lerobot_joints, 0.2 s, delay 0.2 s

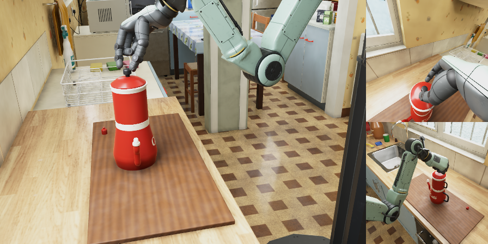R joints -34 27 117 -24 -105 64, 616 294 300, 23 41 -88, 83 -55 -4, 19, tips 20 29 149, 20 82 150, 8 52 89, -13 48 80. Torso joints 788. Camera 299 1202 538, 17 -90 -40, -98 -17 -4
{"j1.pos": -34.3, "j2.pos": 26.6, "j3.pos": 117.1, "j4.pos": -23.7, "j5.pos": -104.6, "j6.pos": 63.6, "grip.pos": 17, "thumb_x.pos": 19.8, "thumb_y.pos": 29.1, "thumb_z.pos": 149.0, "index_x.pos": 20.4, "index_y.pos": 82.3, "index_z.pos": 150.0, "middle_x.pos": 8.2, "middle_y.pos": 52.0, "middle_z.pos": 89.4, "ring_x.pos": -13.4, "ring_y.pos": 48.4, "ring_z.pos": 79.7, "t1.pos": 788.3}

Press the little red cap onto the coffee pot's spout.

{"j1.pos": -27.1, "j2.pos": 32.8, "j3.pos": 114.2, "j4.pos": -16.6, "j5.pos": -107.3, "j6.pos": 45.7, "grip.pos": 17, "thumb_x.pos": 20.0, "thumb_y.pos": 28.5, "thumb_z.pos": 148.9, "index_x.pos": 20.3, "index_y.pos": 82.1, "index_z.pos": 150.0, "middle_x.pos": 8.1, "middle_y.pos": 52.2, "middle_z.pos": 89.2, "ring_x.pos": -13.4, "ring_y.pos": 48.1, "ring_z.pos": 79.5, "t1.pos": 788.2}
